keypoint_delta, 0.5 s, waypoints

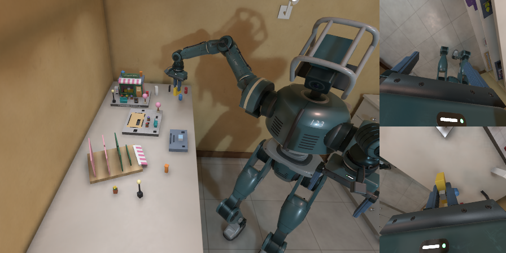R -26 701 1313, 0 100 0, -83 0 56, 17. L 434 514 393, 0 100 0, -73 0 69, 110. Base. Camera 1624, 5 60 80, 100 -7 0

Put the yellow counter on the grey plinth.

R500494500495500504506500496 L500500500 B503500500
